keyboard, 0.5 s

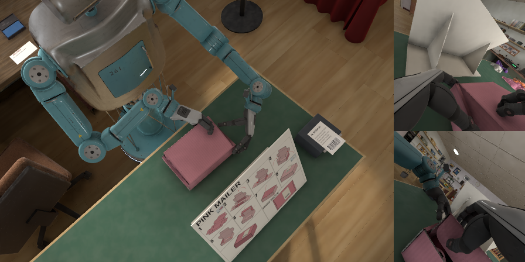R -61 1036 429, 43 87 -22, 77 -49 -41, 42, tips 16 18 124, 21 76 125, 4 75 125. L 26 1077 403, -87 34 -34, -44 -27 85, 96, tips 15 13 123, 21 -105 125, 4 -106 126. Base. Camera 1949, -8 92 37, 100 9 0

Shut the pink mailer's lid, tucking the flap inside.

R> a1 f2 q1 j1 x12 thumb 0 -1 0 index 0 -1 0
